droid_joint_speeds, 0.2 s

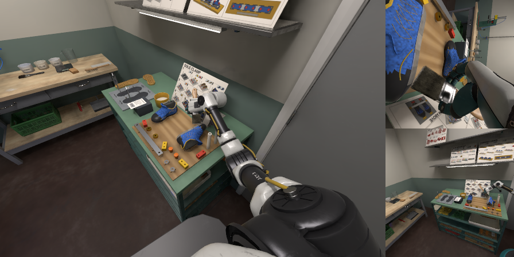R joints 33 25 79 41 -65 -81, 642 -398 131, 55 -37 -75, 50 86 -5, 45, tips 15 14 124, 24 74 126, 6 74 125, -10 43 56, -22 42 51. Torso joints 415. Base. Head -30 45. Camera 66 -46 670, 61 -35 -71, -50 -87 0

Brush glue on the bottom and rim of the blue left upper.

[0.06, -0.21, 0.01, -0.24, -0.04, 0.06, 0.68, 0.000, 0.000, 0.000, 0.000, 0.000, 0.000, 0.000, 0.000, 0.000, 0.000, 0.000, 0.000, 0.000, 0.000, 0.000, 0.000, 0.000, 0.000, 0.00, 0.00, 0.00]
